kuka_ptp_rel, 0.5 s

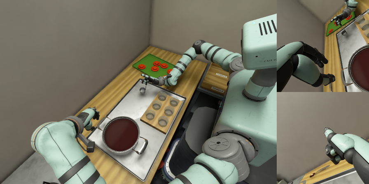R joints 80 56 -99 111 102 56 35, 530 -24 177, 14 99 6, 98 -15 9, 0, tips 46 84 65, 19 40 51, 4 41 52. L joints 59 83 -21 83 153 -98 -19, 521 358 308, 11 -14 -98, -37 91 -17, 27, tips 12 -19 105, 17 -58 105, 4 -59 105. Torso joints 202. Base. Camera 238 466 772, 36 -54 -76, -84 -54 -2

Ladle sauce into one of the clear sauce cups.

R: PTP_REL {A1 6.37, A2 2.73, A3 1.31, A4 3.42, A5 -1.62, A6 -10.05, A7 11.27}
R: SET_thumb({thumb_x 1.2, thumb_y -0.1, thumb_z 1.1})
R: SET_index({index_x 0.8, index_y -1.0, index_z -1.0})
R: SET_middle({middle_x 0.0, middle_y -1.6, middle_z -3.2})
L: GRIP(26.2)
